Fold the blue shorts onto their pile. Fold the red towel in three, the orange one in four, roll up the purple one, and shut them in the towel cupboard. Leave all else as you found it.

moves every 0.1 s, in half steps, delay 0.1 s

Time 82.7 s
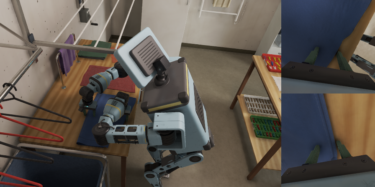C543 R429804508500600500401500511056e481739564 L486802501499600500599501489059e464743427

R504506500 L496508500501502507500
R503504499500500496491 L498508499499500502490
R504504500 L496508500500500500490
R502506501500500500495 L494508499500500500493
R504504502 L494508499
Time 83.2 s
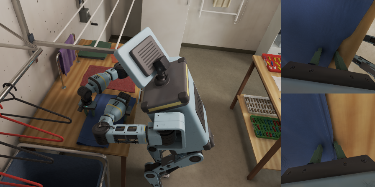C543 R430804508507600499401508512038e481740562 L485803501493600501599507488040e464743427

R504504502500500500492 L496508500499500497493
R504504500e500494504 L494506499
R504504500502500501494 L496508498499500497494
R504504500 L494508499
R504504502499500502493 L496508500499500497492
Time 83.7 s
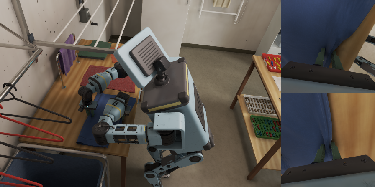C543 R431804508507600499401507512021e481739563 L483802501493600501599507488022e464743427

R504506500 L494508499
R504506500500500500493 L496508498499500497494
R506504501 L496508500
R506504501 L496508500500500500500
hold
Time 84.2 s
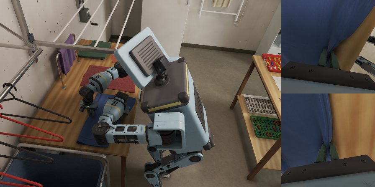C543 R432804507506600499401507512013e481739564 L482802501494600501599506488010e464742426

L496508498
R500506500501500498490 L496508498498500499496
L498508499498500499504
R502504501500500500496
hold
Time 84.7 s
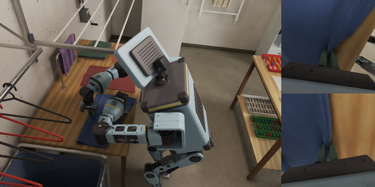C543 R432804507507600499401507512010e481739564 L482802501493600501599507487009e464742427

R500506500500500500494 L498508499500500500490
hold
hold
hold
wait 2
R501482498 L499486497e496486498
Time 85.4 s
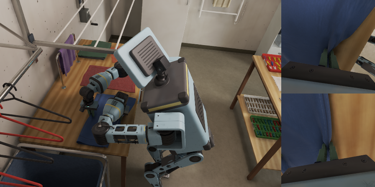C543 R433804507507600499401507512010e481739564 L482802501493600501599507487007e464742427

R501460498 L500462496e494474495
R501446498 L500448496501498498500e494468495
R502444496 L502446496
R502444496 L501444498
R502446496501498498500 L499446497
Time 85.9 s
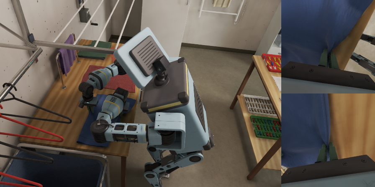C543 R433792507507600499401507512009e481734565 L482791500494600501599506488007e463736426

R500446496 L500446496
R500446496 L500446496
R502446496 L500446496
R501450498 L501450498
R501468498 L501470498
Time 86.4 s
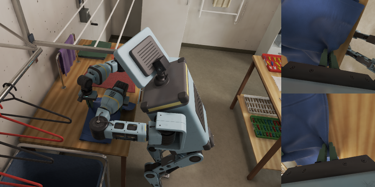C543 R433778506507600499401507512009e480727564 L482777499494600501599506488007e462729425

L500490500
hold
hold
hold
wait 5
R496492500494508504500e503492512 L493492486493508501500
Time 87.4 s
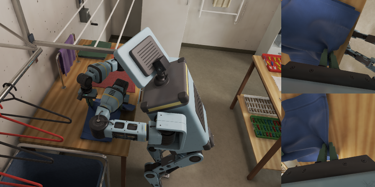C543 R433775505507600499401507512009e480725564 L482774499494600501599506488007e462727425

R493484501488518507500 L485484471487516500500
R491480500485522508500 L480480466482520500500e499458488
R492480498485522508500 L483480465481520502500e501444494
R494482499485522508500 L482480467483520503500e502452492
R493482501485520508500 L483482465484520501500e503454488
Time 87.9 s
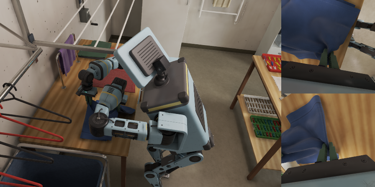C543 R431772505501599489403504526009e481724570 L478771493492599490596506474007e461719423

R491480500487520509500 L482480467482520500500e505448494
R491482500487522509500 L482480467482520500500e507448494
R491482500485522508500 L482480467484520501500e510448494
R491478500485520508500 L480478468483522503500e509454491
R493484501487520509500 L477482469484522506500e509462491
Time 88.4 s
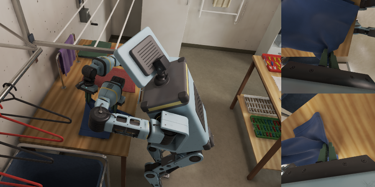C543 R429766505489597477410500544004e484724577 L473765484487597477590502456007e463705421

R488476501486520511500 L469476472487520509500e513452491
R489480504487522509500 L466478473487520509500e512460493
R490480502489522510490 L467478476486522511500e509472491
R488478501488520512500 L467478476488522512500e511468490
R488480501488520512500 L466480473486520511500e516458490
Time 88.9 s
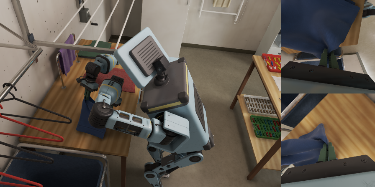C543 R426761506475592469421499561004e487725583 L465760476475591468579501439007e466696418

R489478504489522510500 L467478476487520509500e515462487
R489478504487522509500 L467478476489522510500e511476485
R489478504486520511500 L467478476488522512500e509482482
R490480502489520510500 L469480477489520510500e508486484
R495486502494512508500 L482486487493510506500
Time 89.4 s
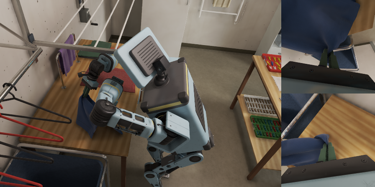C543 R423756507459584465434500575004e490726587 L456754469459584465566501425007e469688415

R497496501498504504500 L494494495496504503500
hold
hold
hold
hold
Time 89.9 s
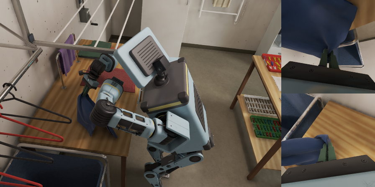C543 R422754507455582465438500579004e490726588 L453753468455582464562500421007e470686413

hold
hold
hold
hold
hold
